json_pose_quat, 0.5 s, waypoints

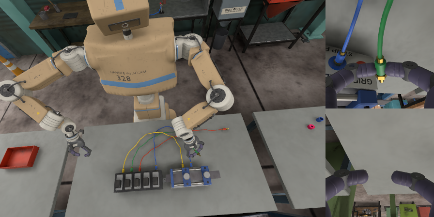R 391 -380 103, 43 -6 -90, 15 99 1, 28, tips 0 -22 130, 0 22 131. L 428 290 81, 30 34 -89, -55 83 13, 7, tips 0 13 128, 0 -10 129. Base. Camera 623 128 963, -51 -2 -86, 7 100 -6
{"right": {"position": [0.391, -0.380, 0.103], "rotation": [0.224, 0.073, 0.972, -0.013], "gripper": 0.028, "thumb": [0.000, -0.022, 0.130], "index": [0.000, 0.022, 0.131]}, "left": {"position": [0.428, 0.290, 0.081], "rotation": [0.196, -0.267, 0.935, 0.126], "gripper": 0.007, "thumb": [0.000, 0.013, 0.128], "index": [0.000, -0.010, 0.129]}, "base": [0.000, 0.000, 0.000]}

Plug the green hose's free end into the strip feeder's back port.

{"right": {"position": [0.391, -0.381, 0.103]}, "left": {"position": [0.439, 0.165, 0.052], "rotation": [0.206, -0.020, 0.973, 0.106], "gripper": 0.000, "thumb": [0.000, 0.004, 0.123], "index": [0.000, 0.006, 0.119]}}
